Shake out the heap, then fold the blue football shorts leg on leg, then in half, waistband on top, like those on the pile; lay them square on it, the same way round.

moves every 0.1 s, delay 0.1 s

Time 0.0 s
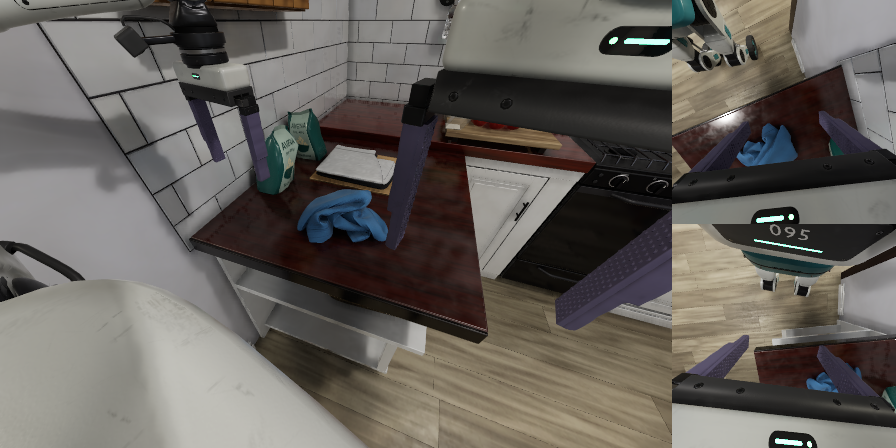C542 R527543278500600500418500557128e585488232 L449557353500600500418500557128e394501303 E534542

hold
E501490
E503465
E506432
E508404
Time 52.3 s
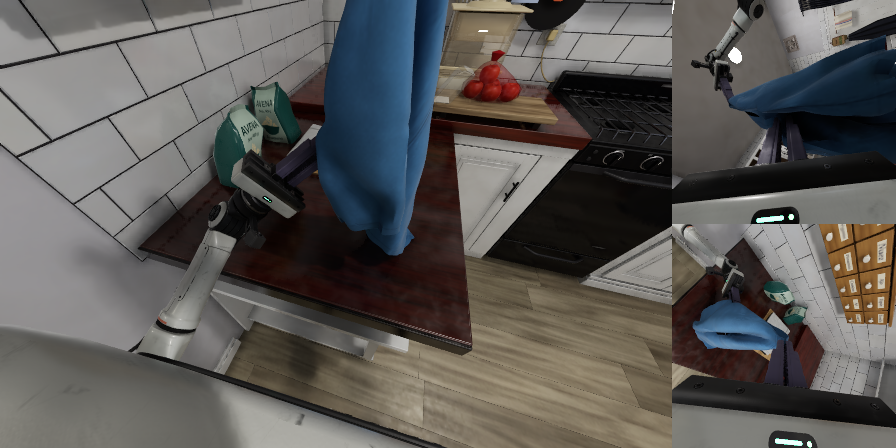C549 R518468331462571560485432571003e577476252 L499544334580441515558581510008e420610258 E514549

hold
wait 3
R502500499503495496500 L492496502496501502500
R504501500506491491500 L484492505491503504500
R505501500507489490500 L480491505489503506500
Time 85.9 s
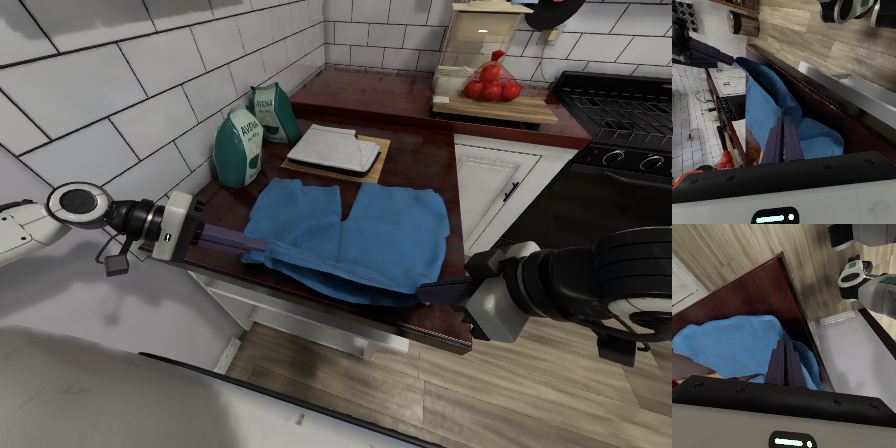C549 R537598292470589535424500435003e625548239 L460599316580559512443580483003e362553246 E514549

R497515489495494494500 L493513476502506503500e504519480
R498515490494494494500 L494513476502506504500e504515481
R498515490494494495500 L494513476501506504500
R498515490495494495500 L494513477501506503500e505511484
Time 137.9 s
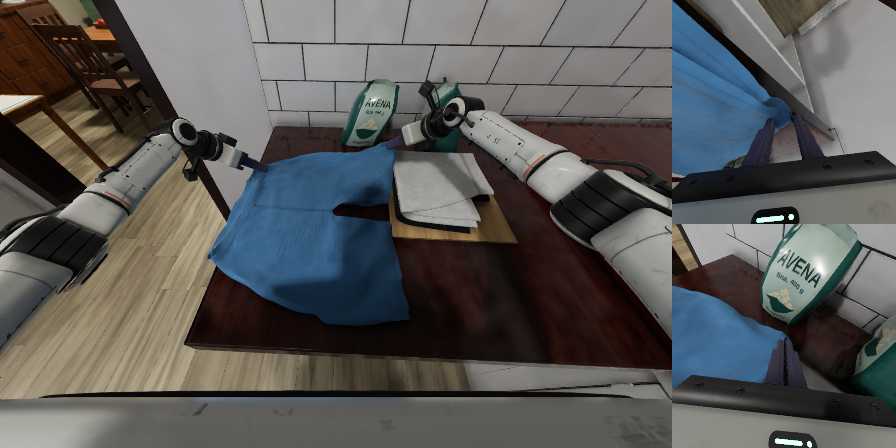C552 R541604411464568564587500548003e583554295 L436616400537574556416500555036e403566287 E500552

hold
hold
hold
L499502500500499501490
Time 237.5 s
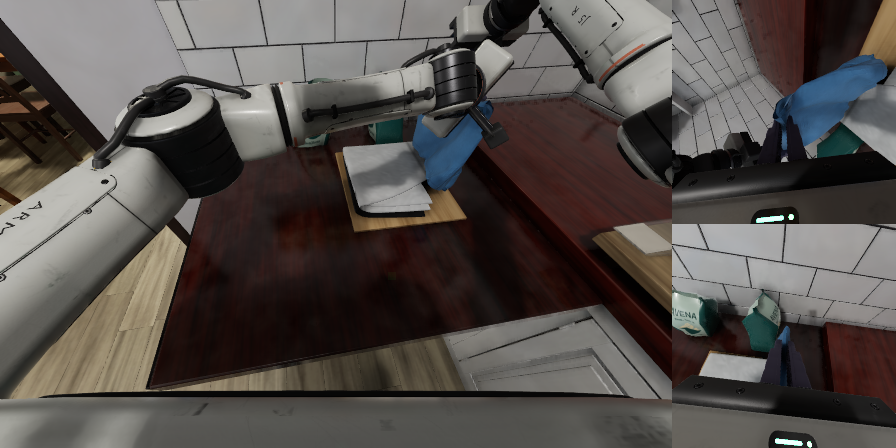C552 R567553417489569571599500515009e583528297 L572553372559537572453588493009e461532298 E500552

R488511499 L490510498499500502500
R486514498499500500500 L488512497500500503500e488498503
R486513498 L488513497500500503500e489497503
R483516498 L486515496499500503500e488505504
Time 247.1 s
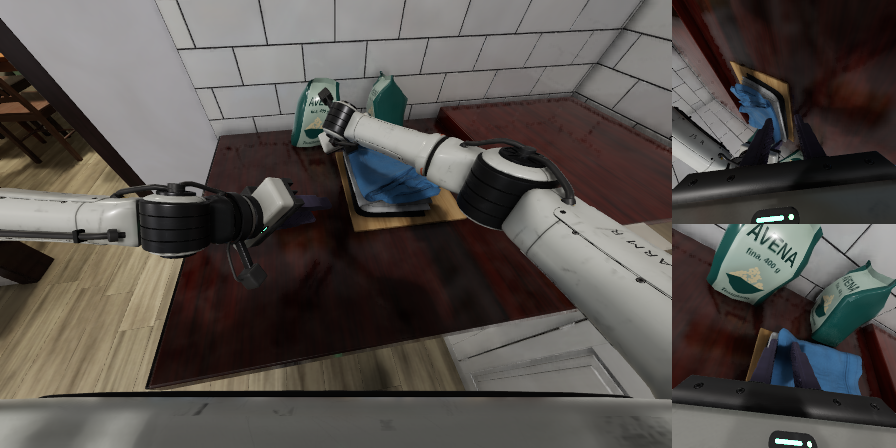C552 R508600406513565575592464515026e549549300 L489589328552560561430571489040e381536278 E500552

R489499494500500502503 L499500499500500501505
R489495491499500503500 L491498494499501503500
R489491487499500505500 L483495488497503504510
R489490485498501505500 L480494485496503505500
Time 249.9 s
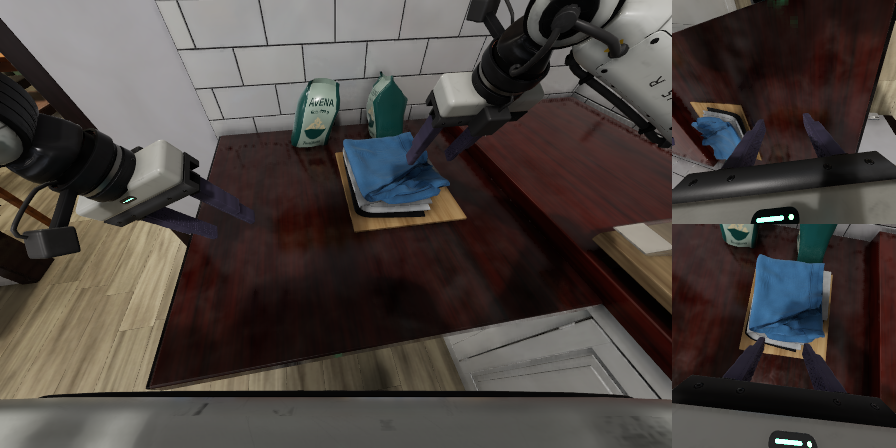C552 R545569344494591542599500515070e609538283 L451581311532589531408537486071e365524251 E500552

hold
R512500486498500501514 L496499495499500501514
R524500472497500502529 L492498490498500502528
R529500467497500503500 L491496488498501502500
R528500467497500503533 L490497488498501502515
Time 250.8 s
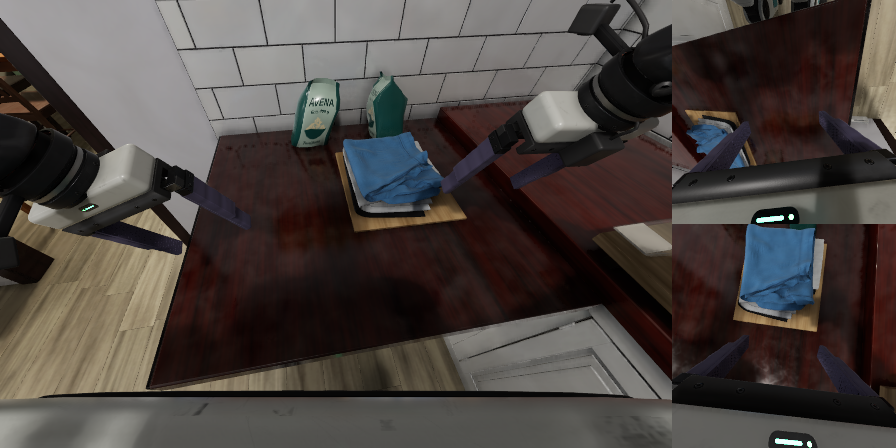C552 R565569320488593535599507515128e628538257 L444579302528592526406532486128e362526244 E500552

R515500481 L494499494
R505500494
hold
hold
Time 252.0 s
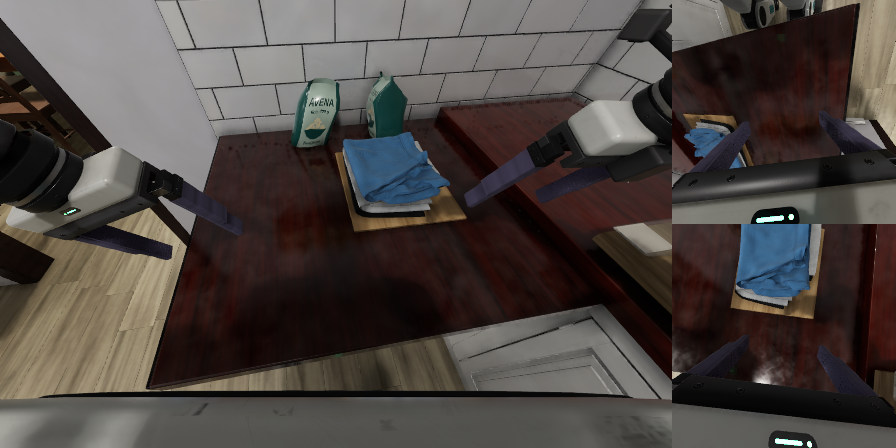C552 R569569315487594533599509515128e631538250 L443578301527593525406531486128e362526243 E500552

done
